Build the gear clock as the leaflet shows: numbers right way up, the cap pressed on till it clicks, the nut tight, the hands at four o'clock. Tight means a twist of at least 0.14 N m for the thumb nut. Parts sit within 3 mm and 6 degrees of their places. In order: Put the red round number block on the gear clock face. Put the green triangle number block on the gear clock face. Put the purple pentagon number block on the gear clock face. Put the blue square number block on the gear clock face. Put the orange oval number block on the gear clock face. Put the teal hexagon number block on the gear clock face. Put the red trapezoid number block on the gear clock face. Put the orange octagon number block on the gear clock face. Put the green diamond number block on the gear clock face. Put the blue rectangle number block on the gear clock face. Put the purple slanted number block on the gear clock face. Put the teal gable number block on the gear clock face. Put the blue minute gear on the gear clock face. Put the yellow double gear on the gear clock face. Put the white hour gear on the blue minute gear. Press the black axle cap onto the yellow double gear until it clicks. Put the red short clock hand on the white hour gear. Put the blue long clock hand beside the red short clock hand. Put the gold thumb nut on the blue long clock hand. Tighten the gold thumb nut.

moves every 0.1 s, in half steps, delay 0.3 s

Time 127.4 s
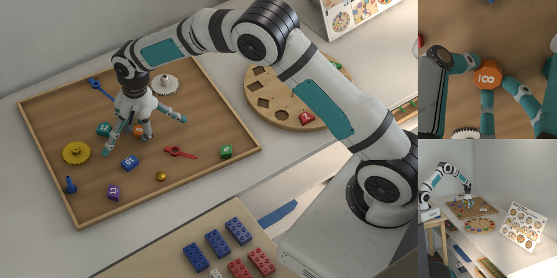C552 R463819511500600500451500587035t500475646i610465632m515521647r485521646l390464632e532694467

Rt500502499m498498499r501499499l498499498
Rt500508496i501499499m495494496r503495497l500499500
Rt500513493i497501502m493491494r505493495l503501503
R504480500t500510496i494502505m495493496r504494497l506502505
R508452500i494502505l508503506
R526432504500504500500t500509496i494502505r505494496l506502505
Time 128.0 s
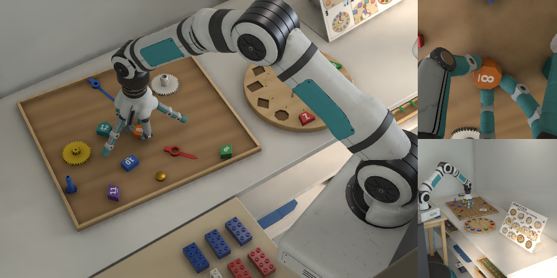C552 R463819511500600500451500587030t500477646i609465633m513518646r486518646l390464632e532694467

R554430507500510500500i494502504m495493496l506502504
R585446513500516500500i496501502l506502504
R613472517500522500500t500510495i498500501m494492496r506493497l504501503
R627492517498528498500t500511494i495501503m494491495r506492496l504501503
R631498520498532498500t500512494i494502504m493491495l502501501
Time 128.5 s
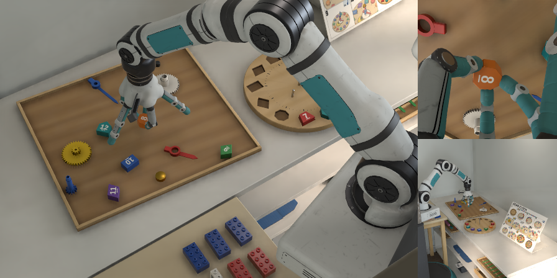C552 R471806512499600501455499590030t500477646i600468640m514518646r486518646l400467640e542681465

R631500520500532500500t500512494i495502503r507491495l499500499
R631498518500534500500m493490494l497499498
R631498518500534498500
R631498520500534498500i499501500
R631498518500532498500
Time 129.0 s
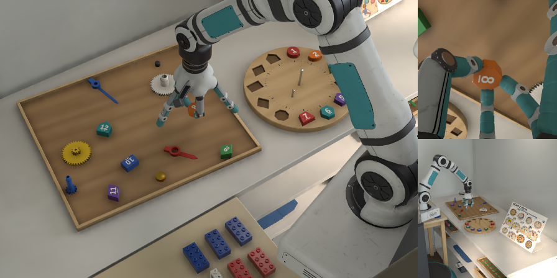C552 R506804517499600500482500598030t500478646i594469643m513519646r486519646l405469644e560670464

R631498518500530498500i498501501
R623508517500526498500i497501501
R609522516500520498500
R579536513500514498500
R542548506
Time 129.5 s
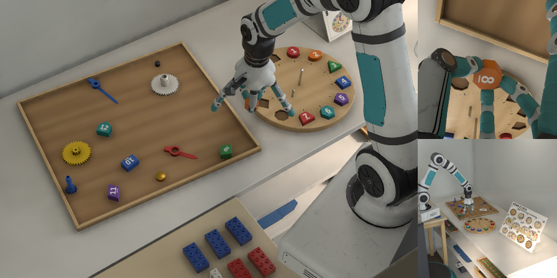C552 R545804523499600500515500599030t500478646i591471644m513518646r486519646l401468640e576664464

R514542503
R504520500
hold
hold
hold
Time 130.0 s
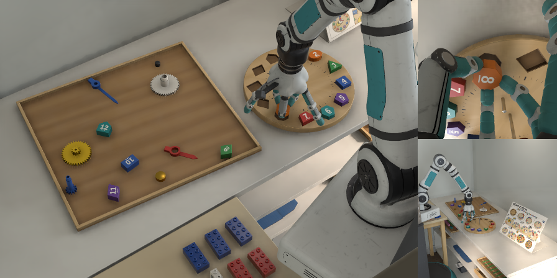C552 R556814525500600499521501598030t500478646i589471645m513518646r486519646l401468640e577667471

hold
hold
R500498498
R498498498
hold
hold
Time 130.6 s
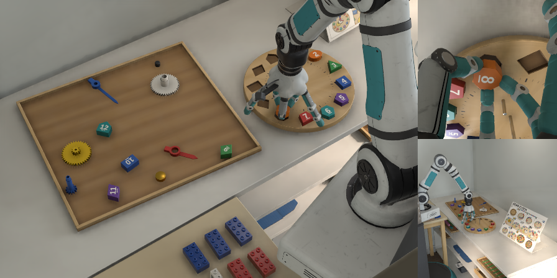C552 R556814525500600500521500598030t500478646i589471645m513518646r486519646l401468640e577667471

hold
R502500500502500498500
R502502498502502494500
R500504498500502494500
R500508500500500496500
R500510500
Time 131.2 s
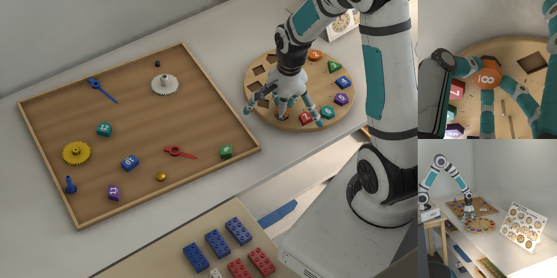C552 R556814525502600501522499598030t500478646i589471645m513518646r486519646l401468640e576668471

R502510498
R502510498
R502508498
hold
hold
